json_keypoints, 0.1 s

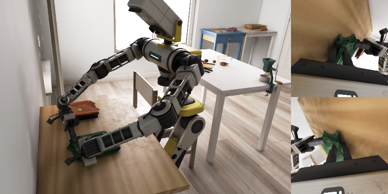R 542 6 23, -4 76 -65, 3 -65 -76, 19. L 537 130 24, 4 -75 -66, 3 -66 75, 19. Base. Camera 728 1042 710, -44 -80 -41, -88 47 3
{"right": {"points": [546.8, -84.7, 101.3, 541.4, 18.7, 37.6, 542.7, -6.7, 8.2]}, "left": {"points": [532.7, 220.2, 103.2, 538.0, 116.9, 39.2, 537.0, 142.8, 9.5]}, "base": [0.0, 0.0, 0.000]}

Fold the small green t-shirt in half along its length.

{"right": {"points": [546.9, -84.6, 101.4, 541.5, 17.4, 36.1, 542.7, -5.4, 9.7]}, "left": {"points": [532.7, 220.1, 103.3, 538.0, 118.6, 37.3, 537.0, 141.2, 11.4]}, "base": [0.2, 0.0, 0.000]}
